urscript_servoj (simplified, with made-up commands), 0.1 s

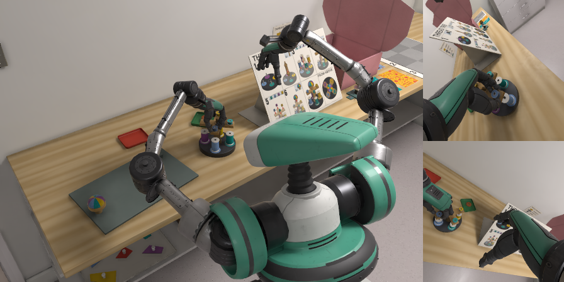R joints 152 41 -83 85 -89 99 -136, 573 -168 323, 0 0 -100, 100 0 0, 96, tips 15 -12 123, 21 106 124, 4 106 125, -13 107 122, -28 104 102. L joints 122 29 -80 75 113 -73 -28, 623 16 126, 0 -2 -100, -24 97 -1, 22, tips 15 -29 124, 25 -66 125, 6 -66 125, -10 -43 56, -22 -42 51. Torso joints 79. Base. Camera -442 521 960, 72 -33 -61, -42 -91 -1
right: servoj([2.6472, 0.7074, -1.4541, 1.4770, -1.5450, 1.7234, -2.3680])
right: rq_move(0)
right: set_thumb([0.015, -0.012, 0.123])
right: set_index([0.021, 0.106, 0.124])
right: set_middle([0.004, 0.106, 0.125])
right: set_ring([-0.013, 0.107, 0.122])
right: set_little([-0.028, 0.104, 0.102])
left: servoj([2.1350, 0.5016, -1.4006, 1.3056, 1.9765, -1.2773, -0.4934])
left: rq_move(196)
left: set_thumb([0.015, -0.029, 0.124])
left: set_index([0.025, -0.066, 0.125])
left: set_middle([0.006, -0.066, 0.125])
left: set_ring([-0.010, -0.043, 0.056])
left: set_little([-0.022, -0.042, 0.051])
set_torso([0.079])
set_base([0.000, 0.000, 0.0000])

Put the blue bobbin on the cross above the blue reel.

right: servoj([2.6465, 0.7084, -1.4543, 1.4784, -1.5451, 1.7230, -2.3675])
left: servoj([2.1496, 0.4961, -1.4017, 1.2918, 1.9872, -1.2891, -0.4952])
left: rq_move(195)
left: set_ring([-0.011, -0.044, 0.056])
left: set_little([-0.021, -0.042, 0.051])
